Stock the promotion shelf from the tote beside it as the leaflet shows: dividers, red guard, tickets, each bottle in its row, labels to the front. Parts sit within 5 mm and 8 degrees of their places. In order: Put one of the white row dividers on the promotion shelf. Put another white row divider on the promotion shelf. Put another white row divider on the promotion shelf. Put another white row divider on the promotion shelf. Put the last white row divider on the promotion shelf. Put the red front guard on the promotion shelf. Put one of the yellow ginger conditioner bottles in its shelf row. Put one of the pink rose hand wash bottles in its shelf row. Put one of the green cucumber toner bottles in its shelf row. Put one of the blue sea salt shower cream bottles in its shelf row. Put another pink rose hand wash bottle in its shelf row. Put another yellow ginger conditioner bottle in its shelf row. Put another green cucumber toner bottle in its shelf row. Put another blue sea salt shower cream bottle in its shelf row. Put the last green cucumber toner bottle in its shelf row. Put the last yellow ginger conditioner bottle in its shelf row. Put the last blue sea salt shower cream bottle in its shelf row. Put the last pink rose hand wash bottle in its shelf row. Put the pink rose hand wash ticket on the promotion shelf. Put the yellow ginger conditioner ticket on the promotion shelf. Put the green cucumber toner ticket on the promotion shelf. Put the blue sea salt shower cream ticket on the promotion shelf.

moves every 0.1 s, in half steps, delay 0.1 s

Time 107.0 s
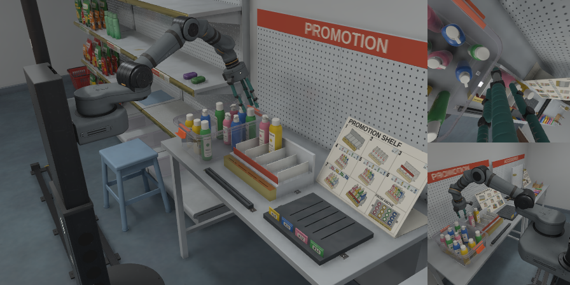C527 R535680692536593491591466524057e470584663

R453504554527566493500
R455504554527568493500
R455502554527568495500
R457502553527566495500
R454504553525566494500
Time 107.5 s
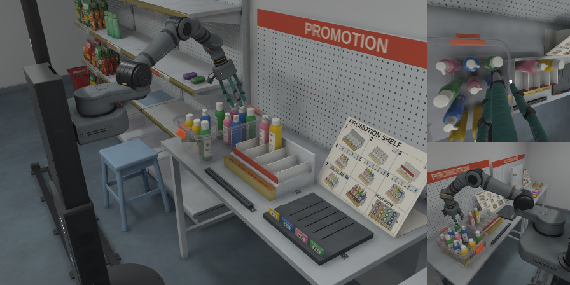C527 R522681707536593491582463457057e463586673

R454504553525566494500
R454504556527566493500e472522531
R453504554525564494500
R453504554523556494500
R454504556518542496500
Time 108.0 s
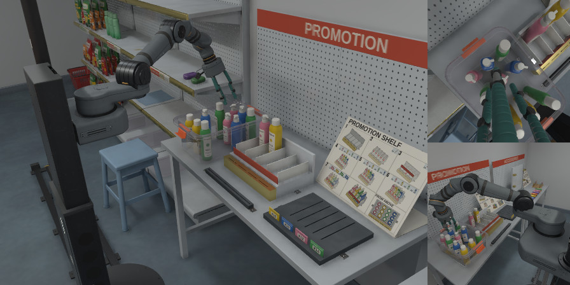C527 R510682721537593490538476411057e455591683

R462502547511524497500
R475502531504510499500
R489500514
hold
R501500499
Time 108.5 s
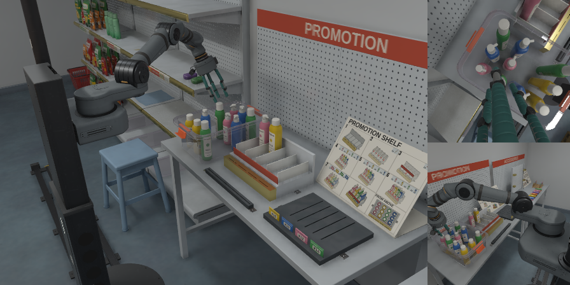C527 R503683730537592491523481404057e451594688

hold
R500504500
R499514499
R499528499499502501497
R499538499
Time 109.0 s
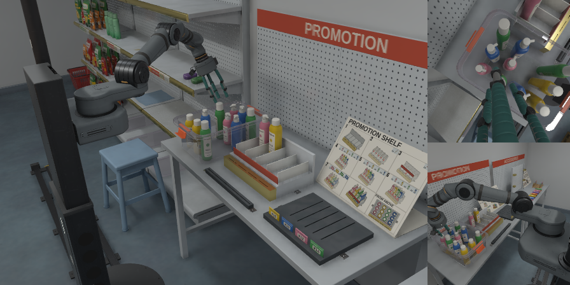C527 R503685730537592491523481405057e451596688

R499540501
R500534500
R500524500
R500512500
hold
